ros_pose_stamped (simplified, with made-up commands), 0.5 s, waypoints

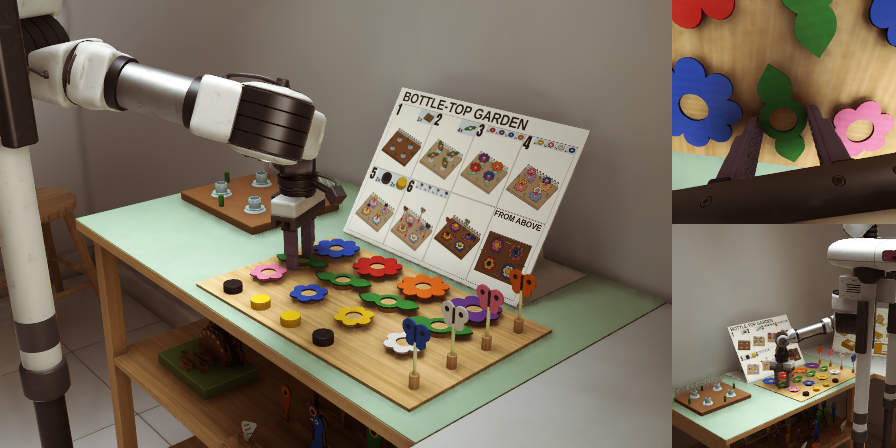R 636 -138 22, 0 -1 -100, -98 -20 0, 45. Base. Camera -360 -993 601, 73 57 -37, 61 -79 0
pose: {position: {x: 0.6363, y: -0.1376, z: 0.0223}, orientation: {x: 0.776, y: -0.631, z: 0.006, w: 0.004}}
gripper: {position: 0.0451}
base: {forward: 0.0000, left: 0.0000, turn_left: 0.000}

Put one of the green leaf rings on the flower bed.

pose: {position: {x: 0.6379, y: -0.1364, z: 0.0359}, orientation: {x: 0.776, y: -0.631, z: 0.006, w: 0.003}}
gripper: {position: 0.0339}
base: {forward: -0.0001, left: -0.0001, turn_left: 0.000}
